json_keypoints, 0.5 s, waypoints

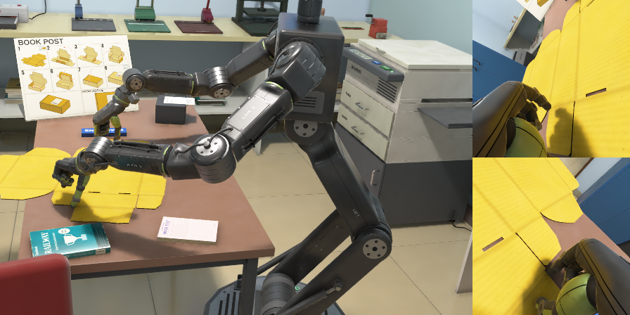R 617 -128 20, -8 -5 -100, 92 38 -9, 18, tips 16 26 125, 16 75 128, 6 44 69, -10 40 61, -21 39 55. L 619 251 23, 34 2 -94, -56 80 -19, 49, tips 15 -4 125, 15 -91 125, 6 -43 74, -10 -40 67, -21 -39 59. Base. Camera 138 1577 762, 3 -91 -40, -100 -6 8
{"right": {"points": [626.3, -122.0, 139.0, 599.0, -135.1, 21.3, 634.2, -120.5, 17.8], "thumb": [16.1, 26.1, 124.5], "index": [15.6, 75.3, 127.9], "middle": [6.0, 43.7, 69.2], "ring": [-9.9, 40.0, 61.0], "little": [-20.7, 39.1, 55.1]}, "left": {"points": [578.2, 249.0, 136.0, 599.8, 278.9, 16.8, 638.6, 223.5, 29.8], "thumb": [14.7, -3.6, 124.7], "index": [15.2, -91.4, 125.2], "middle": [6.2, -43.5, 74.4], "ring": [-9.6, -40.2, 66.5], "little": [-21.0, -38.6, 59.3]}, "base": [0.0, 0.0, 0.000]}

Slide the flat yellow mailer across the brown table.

{"right": {"points": [572.9, -144.1, 130.9, 531.9, -171.6, 16.6, 587.1, -136.0, 7.5], "thumb": [14.8, 5.6, 121.3], "index": [14.4, 88.3, 123.2], "middle": [6.0, 43.7, 74.3], "ring": [-9.8, 40.1, 66.3], "little": [-21.1, 39.1, 59.9]}, "left": {"points": [550.1, 240.6, 134.8, 567.3, 263.6, 12.8, 599.8, 201.0, 26.8], "thumb": [21.2, -0.1, 124.5], "index": [15.2, -91.2, 125.2], "middle": [6.2, -43.5, 74.5], "ring": [-9.7, -40.3, 66.7], "little": [-21.5, -38.6, 59.5]}, "base": [-0.1, 0.0, 0.000]}
